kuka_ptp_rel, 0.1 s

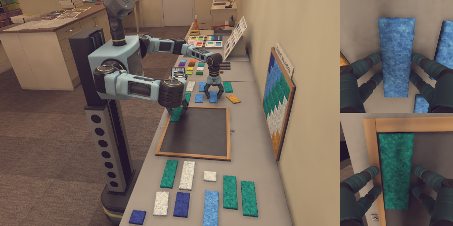R joints 84 14 -100 113 84 -81 99, 302 23 24, -8 0 -100, 100 0 -8, 51, tips 19 -34 131, 19 33 131, -19 33 131, -19 -33 131. L joints 65 50 -74 97 74 -88 48, 489 238 15, 0 0 -100, -100 -6 0, 43, tips 19 30 131, 19 -30 131, -19 -30 131, -19 30 131. Torso joints 640. Base. Camera 516 -1057 711, -19 82 -53, 98 18 -7

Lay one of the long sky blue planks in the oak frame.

R: PTP_REL {A1 -0.04, A2 -0.03, A3 -0.03, A4 0.33, A5 -0.11, A6 -0.02, A7 0.37}
R: GRIP(51.1)
L: PTP_REL {A1 0.75, A2 0.16, A3 0.49, A4 0.66, A5 0.68, A6 -1.14, A7 -0.65}
L: GRIP(28.8)
